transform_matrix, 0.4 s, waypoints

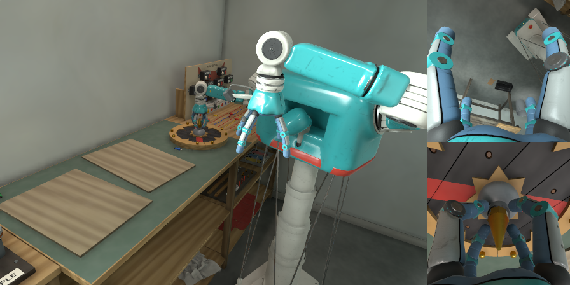R 18 -688 936, 1 1 -100, 94 33 1, 38, tips 0 -26 123, 26 0 123, 0 26 123, -26 0 123. L 484 124 1242, 0 0 -100, 0 -100 0, 126, tips 0 73 123, 73 0 123, 0 -73 123, -73 0 123. Base. Camera 986 507 1504, -62 -68 -40, -76 65 7
right matrix: -0.331 0.944 0.008 0.018 0.944 0.331 0.012 -0.688 0.009 0.012 -1.000 0.936; gripper: 0.038; thumb: 0.000 -0.026 0.123; index: 0.026 0.000 0.123; middle: 0.000 0.026 0.123; ring: -0.026 0.000 0.123
left matrix: 1.000 0.000 0.000 0.484 0.000 -1.000 0.000 0.124 0.000 0.000 -1.000 1.242; gripper: 0.126; thumb: 0.000 0.073 0.123; index: 0.073 0.000 0.123; middle: 0.000 -0.073 0.123; ring: -0.073 0.000 0.123
base: 0.000 0.000 0.000

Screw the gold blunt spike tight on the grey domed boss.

right matrix: -0.330 0.944 0.001 0.019 0.944 0.330 0.007 -0.688 0.006 0.003 -1.000 0.966; gripper: 0.039
